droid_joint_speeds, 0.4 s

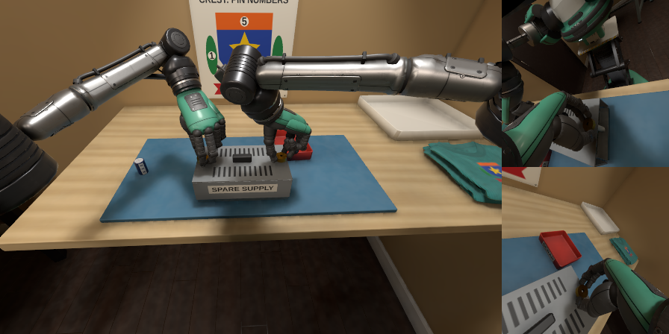R joints 114 22 -101 93 74 -108 126, 532 -94 102, 0 -1 -100, 50 -87 1, 22, tips 15 29 125, 24 65 126, 6 67 125, -10 40 66, -22 39 60. L joints 96 16 -75 49 115 -113 -106, 534 84 101, 0 -1 -100, 85 53 0, 21, tips 15 -29 124, 24 -66 126, 6 -65 126, -10 -40 66, -21 -40 60. Torso joints 232. Base. Head -3 33. Camera 150 -5 392, 76 -4 -65, -5 -100 1

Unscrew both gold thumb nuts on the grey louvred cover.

[0.13, 0.20, -0.13, 0.29, -0.11, 0.39, -0.45, 0.96, 0.003, 0.026, -0.009, -0.003, -0.011, -0.005, 0.000, -0.012, -0.005, 0.000, 0.000, -0.011, 0.002, 0.002, -0.010, -0.10, 0.27, 0.08, 0.37, 0.04, 0.38, 0.62, 0.96, 0.003, -0.026, -0.008, -0.004, 0.023, -0.003, 0.000, 0.010, -0.006, 0.000, 0.000, -0.008, 0.002, 0.000, -0.009, 0.004, 0.000, 0.000, 0.000, 0.00, 0.00]
